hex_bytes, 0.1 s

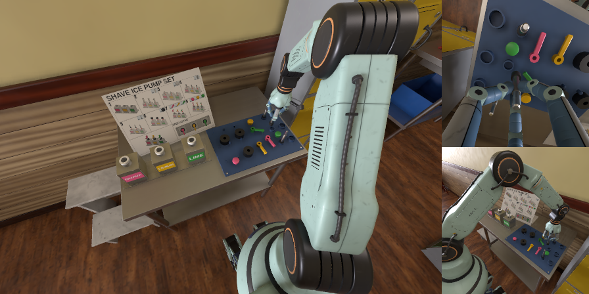R 252 585 561, 0 100 1, -98 0 -22, 8, tips 0 -11 146, 12 6 146, -10 6 146. Base. Head -21 57. Camera 703, 0 84 55, 100 0 0

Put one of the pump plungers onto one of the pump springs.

82590D787800800800FFF800800800800800800800800800800800800800800
